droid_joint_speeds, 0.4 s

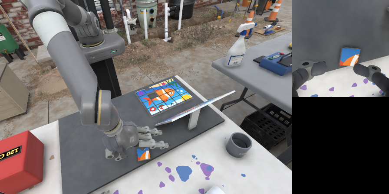R joints 25 57 28 75 -30 60 -94, 731 -40 59, 5 20 -98, 22 95 21, 50, tips 0 -38 159, 30 120 161, 0 35 161, -30 125 157. Torso joints 719. Base. Camera 1005 -81 590, -67 28 -69, 45 89 -8

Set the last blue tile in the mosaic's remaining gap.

[-0.27, 0.00, -0.18, -0.05, -0.11, 0.02, 0.35, 0.67, 0.000, 0.000, 0.000, 0.000, 0.002, 0.000, 0.000, 0.000, 0.000, 0.000, 0.000, 0.000, 0.000, 0.000, 0.000, 0.000]
